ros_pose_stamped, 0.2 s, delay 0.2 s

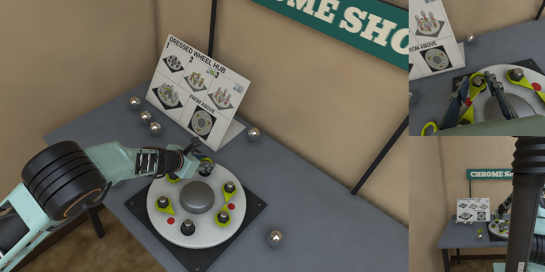R 727 29 106, 73 3 -68, 5 -100 1, 44. Base. Camera 236 -403 951, 50 45 -74, 71 -70 6
pose: {position: {x: 0.7266, y: 0.0294, z: 0.1063}, orientation: {x: -0.916, y: -0.023, z: -0.400, w: 0.005}}
gripper: {position: 0.0443}
base: {forward: 0.0000, left: 0.0000, turn_left: 0.000}

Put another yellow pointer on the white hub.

pose: {position: {x: 0.7267, y: 0.0293, z: 0.0960}, orientation: {x: -0.916, y: -0.023, z: -0.401, w: 0.005}}
gripper: {position: 0.0346}
base: {forward: 0.0001, left: 0.0000, turn_left: 0.000}
